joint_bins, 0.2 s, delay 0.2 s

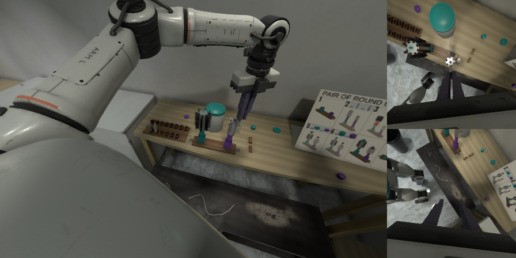R joints 118 64 -98 104 -65 89 -29, 443 -263 328, 9 28 -96, 95 -32 0, 51. L joints 109 23 -108 72 -70 86 98, 550 142 251, 0 0 -100, 79 -61 0, 6. Torso joints 327. Base. Head 38 46. Camera 134 49 577, 55 43 -72, 61 -79 0

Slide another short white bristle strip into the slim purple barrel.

128 128 128 128 128 128 128 101 127 128 127 128 127 126 128 1 128 128 128 128 128 128
